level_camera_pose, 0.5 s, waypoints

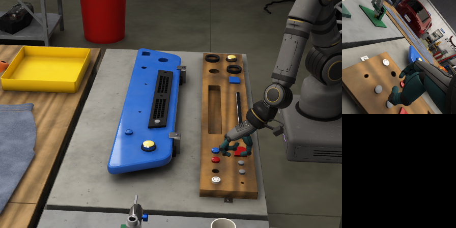R 198 924 1348, 0 100 0, -100 0 -7, 15, tips 15 20 91, 14 59 91, 5 37 62. Base. Camera 969, 1 50 86, 100 -2 0
R550731587500600500400500493015t500500500i500500500m500500500 B500500500

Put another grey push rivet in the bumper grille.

R555742583500600500400500497015
